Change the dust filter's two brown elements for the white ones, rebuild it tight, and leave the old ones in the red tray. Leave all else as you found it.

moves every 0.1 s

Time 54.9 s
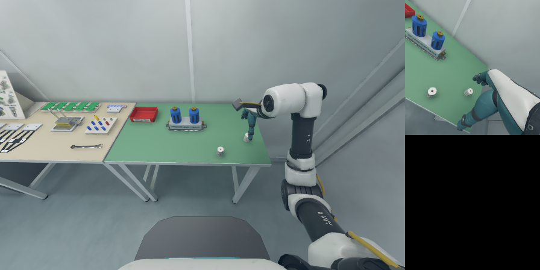C549 R547594348500600500500500600096t515488623i521606624m504606625r487607622l472604602e578606283 E500547

R499498499
R499495499
R499489499e502490499
R499480499e501482498
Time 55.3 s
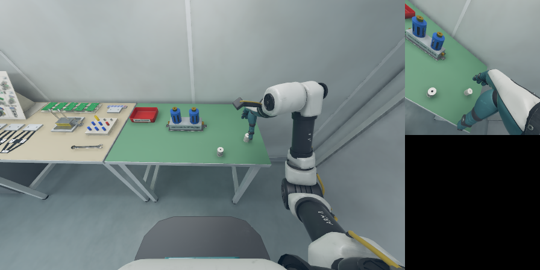C548 R548593348500600500500500600096t515488623i521606624m504606625r487607622l472604602e578607284 E500547

R498472499e501474499
R498474498e501476498
R498476499e501477498
R499478499e502478497
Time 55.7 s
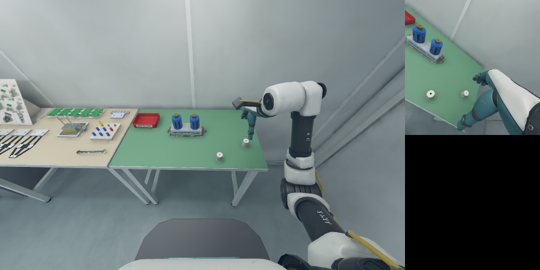C548 R547592350500600500500500600096t515488623i521606624m504606625r487607622l472604602e577606286 E500547

R499479500e502479497
R499481499e502480496
R498487499e502484494
hold
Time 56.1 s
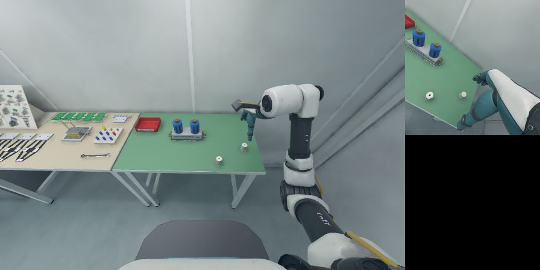C547 R547594350500600500500500600096t515488623i521606624m504606625r487607622l472604602e577607285 E500547

hold
R499500499
hold
hold
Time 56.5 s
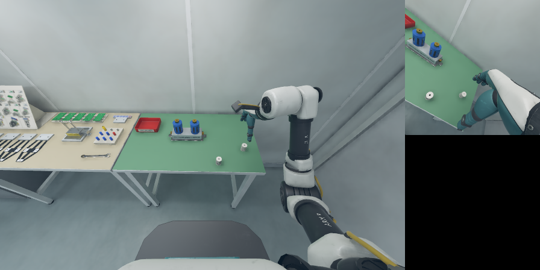C547 R547595350500600500500500600096t515488623i521606624m504606625r487607622l472604602e577606285 E500547

hold
B501503501
B504511502
B508520504
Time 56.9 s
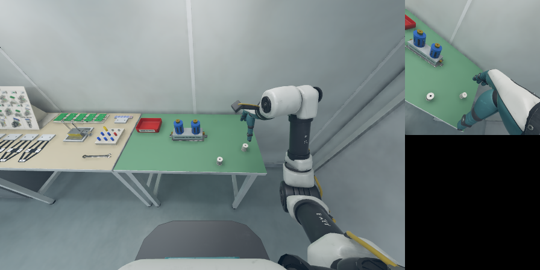C547 R547595350499600500500500600096t515488623i521606624m504606625r487607622l472604602e576606285 E500547

B511529506
B514537508
B517544509
B520551511
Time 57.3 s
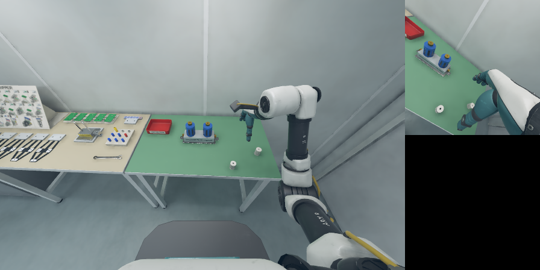C547 R546594350500600500499500600096t515488623i521606624m504606625r487607622l472604602e578607284 E500547

B522556512
B523560513
B524563514
R498498499 B524565514
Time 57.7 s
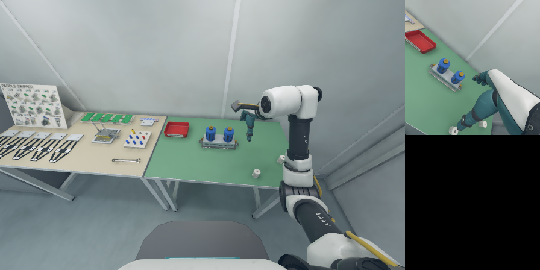C547 R547594350500600500500500600096t515488623i521606624m504606625r487607622l472604602e580606283 E500547

B524565513
B524564513
B524561513
B523559513
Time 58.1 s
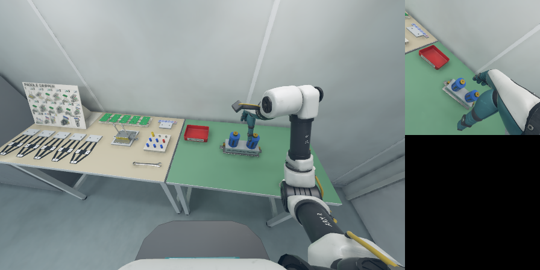C547 R548594350500600500500500600096t515488623i521606624m504606625r487607622l472604602e581606283 E500547

B520553512
B518548510
B516541509
B513532507
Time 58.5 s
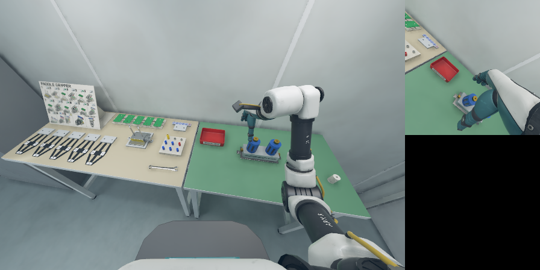C547 R548594350500600500500500600096t515488623i521606624m504606625r487607622l472604602e581606283 E500547

B509525505
B506516503
hold
hold
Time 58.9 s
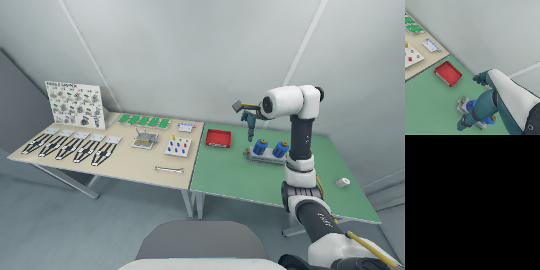C547 R548594350500600500500500600096t515488623i521606624m504606625r487607622l472604602e579606284 E500547

hold
hold
hold
hold
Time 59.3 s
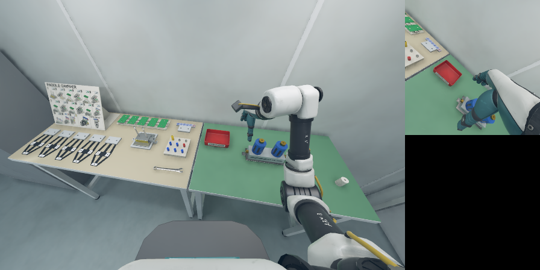C547 R547594350500600500500500600096t515488623i521606624m504606625r487607622l472604602e577606285 E500547

hold
hold
hold
E499500
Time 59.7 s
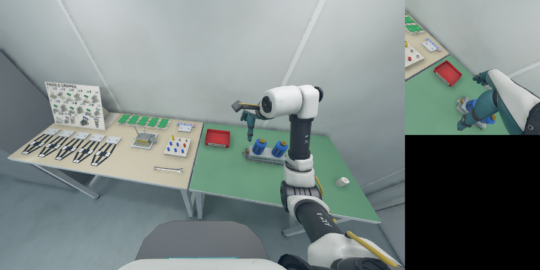C547 R548594350500600500500500600096t515488623i521606624m504606625r487607622l472604602e577606285 E500547

E484501
E455503
E423506
R498498499 E399508
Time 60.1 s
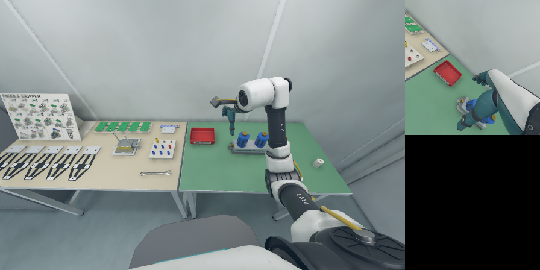C548 R522594357500600500479500598096t515488623i521606624m504606625r487607622l472604602e564606299 E488548

E393508
E408507
E440505
hold
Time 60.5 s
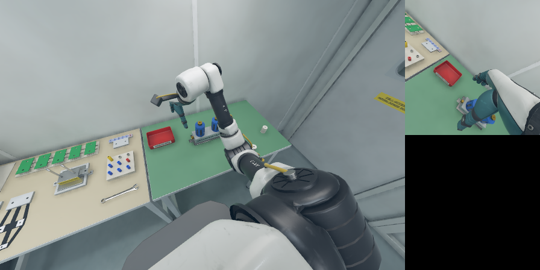C550 R475593356500600500446500584096t515488623i521606624m504606625r487607622l472604602e535605317 E467550

hold
hold
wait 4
Rr500499500
Ri501500500m501500500r500482501l500495503
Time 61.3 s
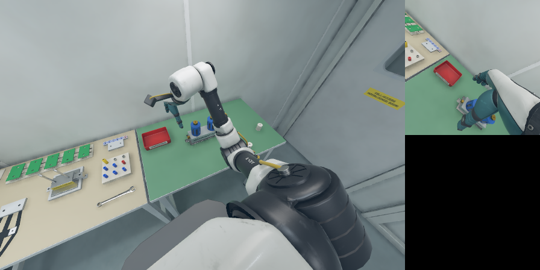C550 R472593356500600500444500583096t515488623i521606624m504606625r487606622l472604602e533605318 E466550

Ri502500500r501452490l503467506
Ri502500500m502500500r502438461l507440489
Rr502457449l507443460
Rr501483462l502471455
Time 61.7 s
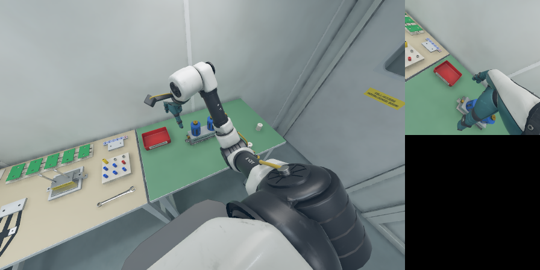C550 R472593356500600500444500583096t515488623i523605624m506606625r489542586l478544591e533605318 E466550

Rr501498481l500496471
Rl500502489
Rr500500495l501500496
hold
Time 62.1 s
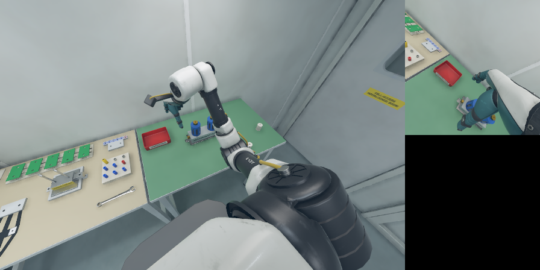C550 R472593356500600500444500583096t515488623i523606624m506606625r490540567l478539561e533605318 E466550

R497498498500500501500
R495498499500501503500
R493499499499502505500
R491499499499502507500
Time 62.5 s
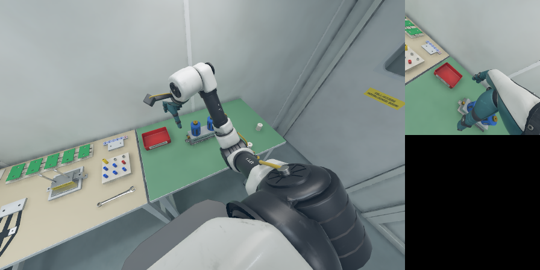C550 R470593356496600499445499583096t515488623i523606624m506606625r490540566l479539560e533606318 E466550

R489499499498503508500
R486498500498504510500
R484497500497504512500
R482497499496504514500
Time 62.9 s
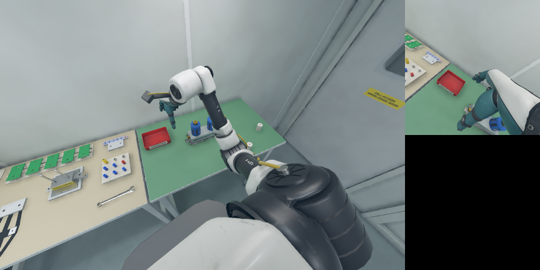C550 R464593356482598496449494586096t515488623i523606624m506606625r490540566l479539560e533607316 E466550

R481496499495505516500
R480495499494506518500
R479493498493507519500
R478491498491507522500
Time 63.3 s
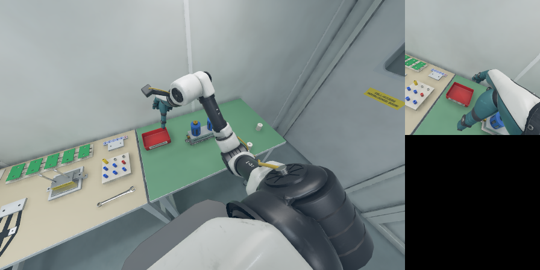C550 R455591356458590490459491591096t515488623i523606624m506606625r490540566l479539560e534609314 E466550

R477489498489507523500
R478488499487508525500
R479486499486508526500
R481484500483508528500
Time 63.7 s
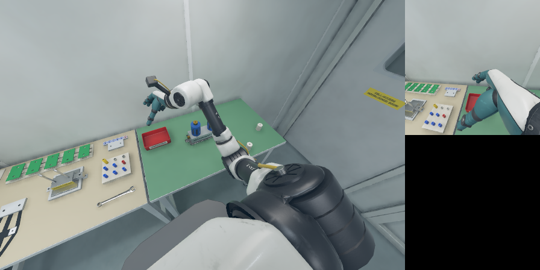C550 R445586356428567482472496596096t515488623i523606624m506606625r490540566l479539560e535611311 E466550

R484481501481508529500
R487479503479509531500
R491478505477509532500
R495478508475509534500
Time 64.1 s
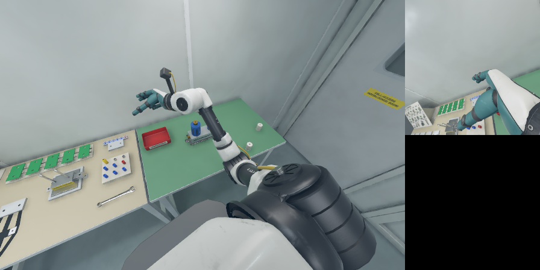C550 R439576357405524478482515597096t515488623i523606624m506606625r490540566l479539560e536614307 E466550

R500478511473508534500
R506479514471508536500
R512481518470508537500
R518484521469508537500
